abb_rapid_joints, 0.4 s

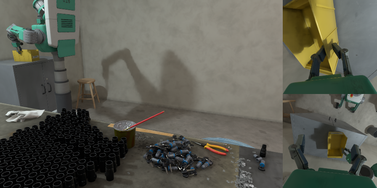R joints 152 41 47 100 -48 -89 41, 451 -310 1237, 0 0 -100, 0 100 0, 116. L joints 102 -20 48 29 -29 -64 46, 641 -136 1004, 6 -35 -93, -17 92 -36, 15. Torso joints 344. Base. Camera -1455 1720 1248, 31 -90 -29, -95 -32 0
T_ROB_R: MoveAbsJ [152.0,40.7,46.8,99.8,-47.6,-88.9,40.9], vmax, fine, tool0;
T_ROB_R: g_MoveTo 116.0;
T_ROB_L: MoveAbsJ [102.2,-19.7,47.7,29.3,-28.5,-63.9,45.8], vmax, fine, tool0;
T_ROB_L: g_MoveTo 15.3;
Set_torso [344.2];
Set_base [0.0,0.0,0.0];

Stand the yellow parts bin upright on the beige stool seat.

T_ROB_L: MoveAbsJ [102.5,-19.7,47.7,29.5,-28.4,-64.0,46.0], vmax, fine, tool0;
T_ROB_L: g_MoveTo 0.2;
